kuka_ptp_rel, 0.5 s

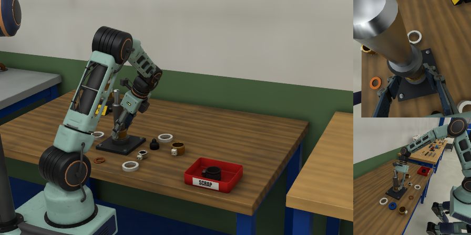R joints 18 31 25 97 23 53 -99, 542 153 72, 2 51 -86, 100 -2 1, 60. Torso joints 217. Base. Camera -905 -821 818, 82 42 -38, 44 -90 -4

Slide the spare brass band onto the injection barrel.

GRIP(76.3)
